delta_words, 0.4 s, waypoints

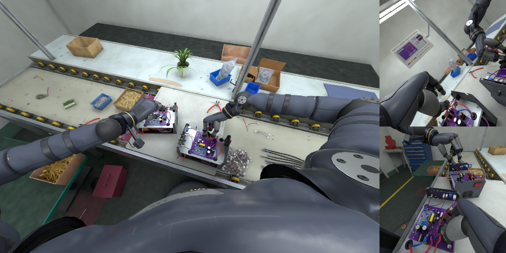R 88 545 260, -14 79 -59, -93 11 36, 0, tips 15 37 124, 16 53 126, 6 45 63, -10 43 56, -22 42 51. L -136 461 344, 26 84 48, -58 54 -62, 5, tips 15 -32 124, 15 -61 125, 6 -43 74, -10 -40 66, -21 -39 60. Base. Head -13 60. Camera 730, 0 86 51, 100 0 0

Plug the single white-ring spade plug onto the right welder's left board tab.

R down 2 near 1t501511496i502488495m500500500r500500500l501499501 L open 1t500500500i500499500m500500500r500500500l499500500
